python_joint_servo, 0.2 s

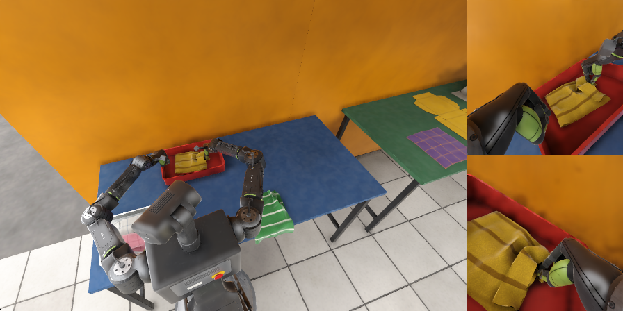R joints 88 36 -107 64 75 -39 50, 679 -238 823, 2 17 -99, 99 -11 0, 0, tips 15 38 125, 17 51 125, 6 45 63, -10 43 56, -22 42 51. L joints 80 24 -77 77 66 -48 40, 635 -3 931, 5 -35 -94, -92 34 -18, 0, tips 21 -44 80, 17 -48 124, 6 -43 75, -10 -41 66, -22 -39 60. Torso joints 351. Base. Camera -284 -29 1909, 62 -26 -74, -40 -92 -2
right.servo_j([1.544, 0.620, -1.865, 1.124, 1.312, -0.687, 0.877])
right.gripper.move(0.000)
right.move_thumb(0.015, 0.038, 0.125)
right.move_index(0.017, 0.051, 0.125)
right.move_middle(0.006, 0.045, 0.063)
right.move_ring(-0.010, 0.043, 0.056)
right.move_little(-0.022, 0.042, 0.051)
left.servo_j([1.393, 0.416, -1.337, 1.347, 1.145, -0.836, 0.701])
left.gripper.move(0.000)
left.move_thumb(0.021, -0.044, 0.080)
left.move_index(0.017, -0.048, 0.124)
left.move_middle(0.006, -0.043, 0.075)
left.move_ring(-0.010, -0.041, 0.066)
left.move_little(-0.022, -0.039, 0.060)
torso.move(0.351)
base.move(0.000, 0.000, 0.000)

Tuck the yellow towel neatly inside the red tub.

right.servo_j([1.541, 0.615, -1.863, 1.115, 1.315, -0.685, 0.871])
right.move_thumb(0.017, 0.061, 0.115)
right.move_index(0.022, 0.028, 0.115)
right.move_middle(0.006, 0.045, 0.062)
right.move_little(-0.021, 0.042, 0.051)
left.move_index(0.017, -0.047, 0.124)
